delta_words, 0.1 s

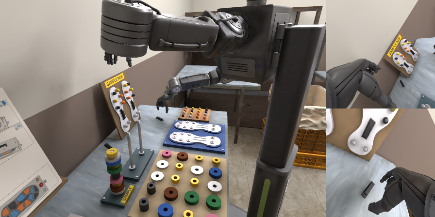R -21 504 1131, 1 100 -1, -74 1 67, 39, tips 13 4 104, 13 75 105, 5 36 62, -9 34 55, -18 33 50. L -166 137 771, 0 100 0, 76 0 -65, 81, tips 13 10 103, 18 -89 104, 3 -90 105, -11 -90 102, -24 -88 86. Base. Camera 572, -1 40 92, 100 3 0

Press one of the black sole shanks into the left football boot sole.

R left 24 down 32 away 7 cw 5 tipleft 1 close 1t500500500i500500500m500500500r500500500l501500499 L right 0 B500500500
